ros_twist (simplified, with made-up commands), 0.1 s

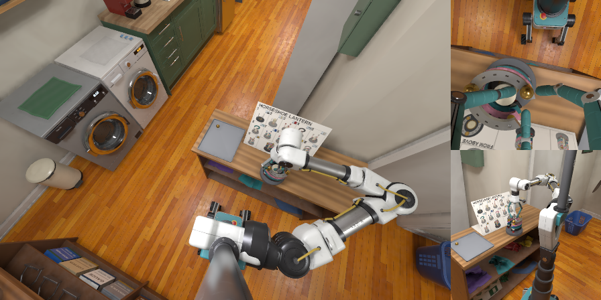R 397 -155 175, 0 0 -100, 47 88 0, 36, tips 0 -24 199, 22 12 199, -21 12 199. Base. Camera 60 7 1009, 40 11 -91, 25 -97 0

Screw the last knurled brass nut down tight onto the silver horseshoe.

twist: {linear: {x: 0.000, y: 0.000, z: 0.000}, angular: {x: 0.00, y: 0.00, z: 0.00}}
gripper: {position: 0.036}
thumb: {thumb_x: 0.000, thumb_y: 0.000, thumb_z: 0.000}
index: {index_x: 0.000, index_y: 0.000, index_z: 0.000}
middle: {middle_x: 0.000, middle_y: 0.000, middle_z: 0.000}
cmd_vel: {linear: {x: 0.000, y: 0.000}, angular: {z: 0.00}}
